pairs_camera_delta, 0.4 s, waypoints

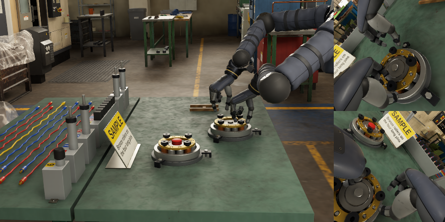R 221 -13 1843, 3 96 27, -92 13 -37, 23, tips 17 18 125, 15 70 126, 6 43 73, -10 40 64, -21 39 58. L 292 34 1760, 3 96 27, 90 9 -43, 18, tips 16 -23 124, 15 -69 125, 7 -43 73, -10 -40 64, -21 -39 58. Base. Camera 1435, -3 -96 -27

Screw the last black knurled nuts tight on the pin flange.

R: position x=+18 y=-46 z=+77 rotation rx=-0.3 ry=+4.5 rz=+1.3 grip=-5 thumb thumb_x=-2 thumb_y=+5 thumb_z=+0 index index_x=+0 index_y=-1 index_z=+0 middle middle_x=+0 middle_y=+0 middle_z=+0 ring ring_x=+0 ring_y=+0 ring_z=+1 little little_x=+0 little_y=+0 little_z=+0 | L: position x=+1 y=+0 z=+0 rotation rx=-0.4 ry=-1.8 rz=-0.2 grip=+1 thumb thumb_x=+0 thumb_y=+0 thumb_z=+0 index index_x=+0 index_y=+0 index_z=+0 middle middle_x=-1 middle_y=-1 middle_z=+1 ring ring_x=+0 ring_y=+0 ring_z=+2 little little_x=+0 little_y=+0 little_z=+0 | base forward=+0 left=+0 turn_left=+0.0
